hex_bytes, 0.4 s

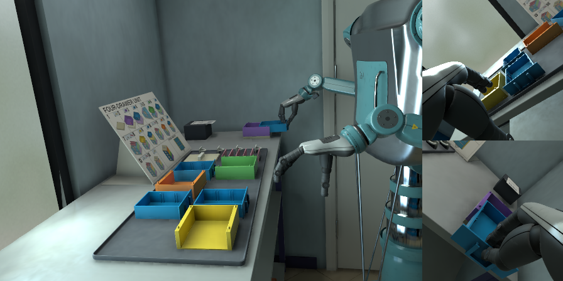R 320 324 1561, -18 98 3, -95 -18 26, 0, tips 14 41 123, 21 52 125, 5 53 125. L 180 302 746, -42 91 1, 91 42 -2, 96, tips 15 12 123, 21 -106 124, 4 -106 125. Base. Camera 1184, -2 23 97, 100 9 0

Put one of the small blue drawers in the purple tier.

7FA9B58CA7F27FF7F3FFF8008008008008008008067E77F7800800800800800800000800800800800800800800800800800800800
